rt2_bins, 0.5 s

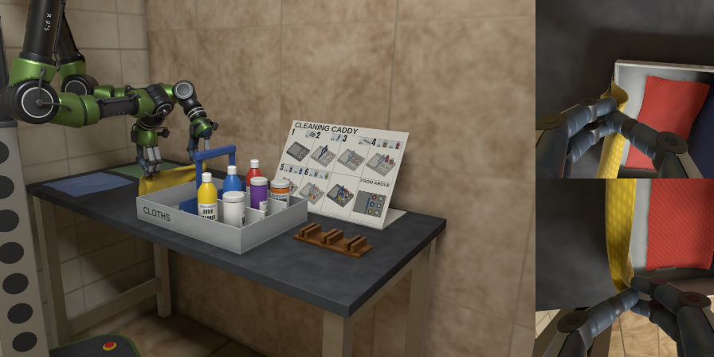R 275 -95 136, 0 1 -100, 33 -94 -1, 0, tips 0 5 141, 12 14 146, -12 11 142. L 478 -47 135, -1 0 -100, 33 -94 -1, 0, tips 0 -10 139, 12 -17 145, -12 -13 144. Base. Camera -113 -1447 489, 50 82 -26, 85 -52 0

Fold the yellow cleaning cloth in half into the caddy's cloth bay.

0 141 92 105 119 126 128 255 128 128 128 128 128 128 128 128 128 141 90 106 119 125 128 255 128 128 128 128 128 128 128 128 128 128 128 128
